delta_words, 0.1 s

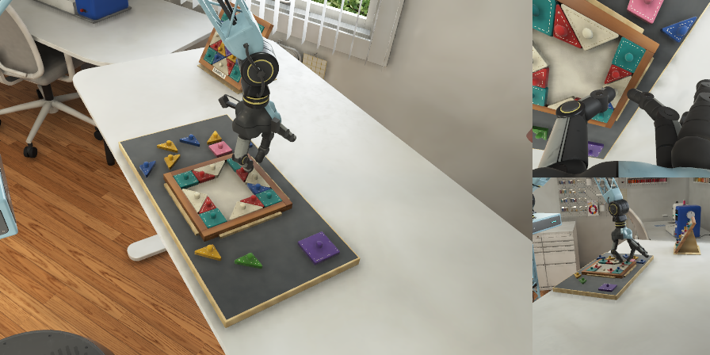R 29 733 919, 4 100 6, 60 -7 80, 20, tips 0 -22 177, 30 121 160, 0 21 178, -30 122 159. Base. Camera 822, 5 65 76, 100 -8 0

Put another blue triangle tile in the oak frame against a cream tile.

R left 8 up 1 away 54 ccw 7 open 1t500499499i500503498m500500500r500503497 B500500500
